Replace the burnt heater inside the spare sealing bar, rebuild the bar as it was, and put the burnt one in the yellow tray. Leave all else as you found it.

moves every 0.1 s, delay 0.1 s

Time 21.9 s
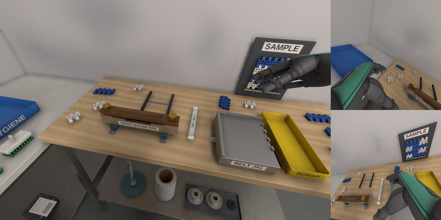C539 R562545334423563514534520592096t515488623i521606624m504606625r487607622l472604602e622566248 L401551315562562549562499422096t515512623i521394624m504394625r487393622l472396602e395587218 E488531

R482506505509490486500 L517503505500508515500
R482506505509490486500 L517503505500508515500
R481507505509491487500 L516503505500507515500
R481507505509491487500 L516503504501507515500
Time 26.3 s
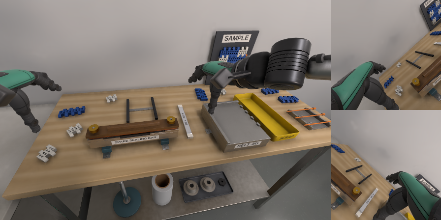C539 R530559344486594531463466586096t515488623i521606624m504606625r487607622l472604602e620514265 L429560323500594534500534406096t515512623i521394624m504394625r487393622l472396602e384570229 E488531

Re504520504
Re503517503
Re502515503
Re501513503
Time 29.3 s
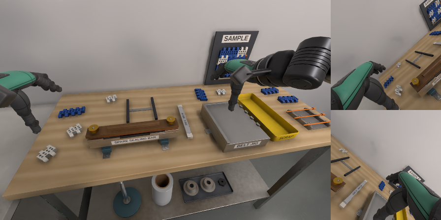C539 R546559348495594534474466590096t515488623i521606624m504606625r487607622l472604602e625533260 L429560323500594534500534406096t515512623i521394624m504394625r487393622l472396602e384570229 E488531

R514502502500504501500
R511502501499503501500e502509494
R507502501499502502500e502507496
R504503502499502502500e501505497
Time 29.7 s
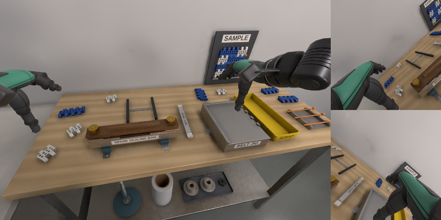C539 R553560349495594533480466592096t515488623i521606624m504606625r487607622l472604602e626535257 L429559323500594534500534406096t515512623i521394624m504394625r487393622l472396602e384569229 E488531

R501502502500501503500e500501498
R497503501499500503500e500500500
R493503500499499503500e500497502
R490503500499498502500e499495504
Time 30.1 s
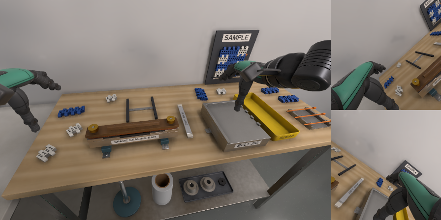C539 R552561349491594533482466593096t515488623i521606624m504606625r487607622l472604602e626536256 L429559323500594534500534406096t515512623i521394624m504394625r487393622l472396602e384569229 E488531

R487501501500497502500e498492506
R485501501500496502500e497489508
R483501500500496501500e488557519 Le500498498
R482500499500495500500e488560521 Le500499499
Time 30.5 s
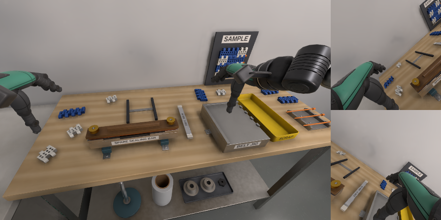C539 R547562350487594532480466592096t515488623i521606624m504606625r487607622l472604602e626534259 L429560323500594534500534406096t515512623i521394624m504394625r487393622l472396602e384570229 E488531

R479501499500495500500e484574525 Le500500500
R477499499500495500500e480582528 Le500500500
R480497499500495499500e481577525 Le500500500
R483497498500495498500e480582525 Le500500500
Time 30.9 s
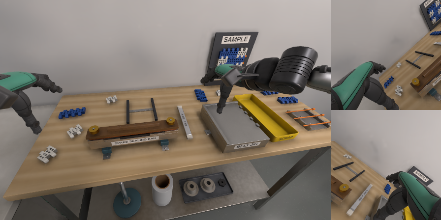C539 R538563350485594531473465590096t515488623i521606624m504606625r487607622l472604602e624534264 L429560324500594534500534406096t515512623i521394624m504394625r487393622l472396602e384570228 E488531

R484497498500496498500
R485497498500496498500
R487498499501496499500
R489499499501497499500
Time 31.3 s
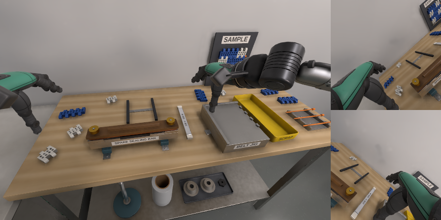C539 R532562349485594531466466588096t515488623i521606624m504606625r487607622l472604602e621532269 L429560324500594534500534406096t515512623i521394624m504394625r487393622l472396602e384570229 E488531

R491499498501498499500
R493499498500498499500
R495499499500498499500
hold
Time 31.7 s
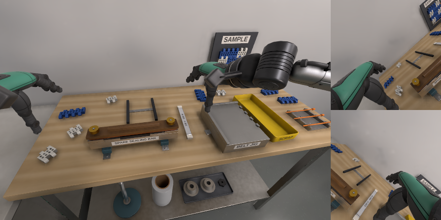C539 R528562349486594531463466586096t515488623i521606624m504606625r487607622l472604602e620531272 L429560324500594534500534406096t515512623i521394624m504394625r487393622l472396602e384570229 E488531

hold
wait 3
R501500500
R503500500
hold
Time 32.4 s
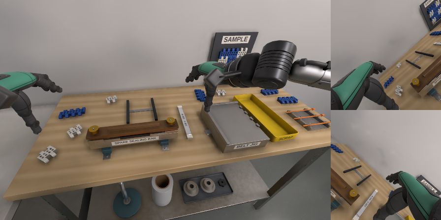C539 R528562349486594531462466586096t515488623i521606624m504606625r487607622l472604602e620531272 L429560324500594534500534406096t515512623i521394624m504394625r487393622l472396602e384570229 E488531

Re486588511
Re501488497
Re501488497
Re501488497
Re501488497
Re501489497
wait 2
R517502502502498500500
R534504504503495501500
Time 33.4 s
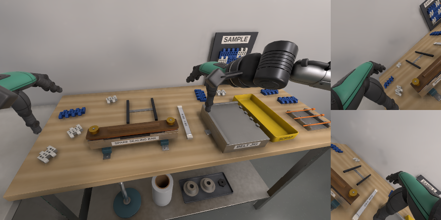C539 R529562349486594531462466586096t515488623i521606624m504606625r487607622l472604602e620531271 L429560324500594534500534406096t515512623i521394624m504394625r487393622l472396602e384570229 E488531

R545505505504494502500
R547506505504493503500
R544506506504494502500e510519465 Le500500500
R536504505504495502500e505521473
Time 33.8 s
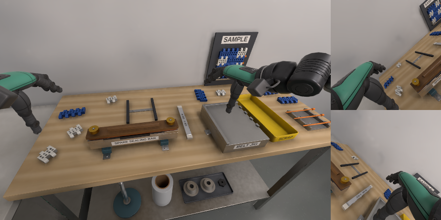C539 R547564351480592535455460580096t515488623i521606624m504606625r487607622l472604602e626536256 L429560324500594534500534406096t515512623i521394624m504394625r487393622l472396602e384570229 E488531

R521502504e502515486
R508502501
hold
hold
